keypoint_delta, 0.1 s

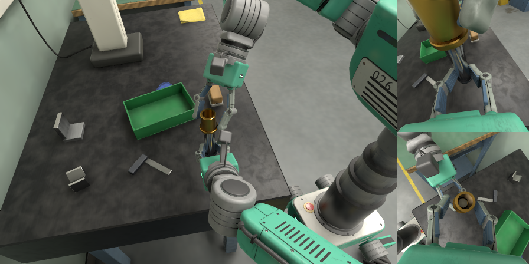R -3 410 374, -34 80 -50, -82 0 57, 52. L -5 503 362, -15 45 88, 99 0 17, 25. Camera 637, -5 77 64, 100 7 0

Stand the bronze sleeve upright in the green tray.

R500500500466499523532499477 L500499500476499495525499504
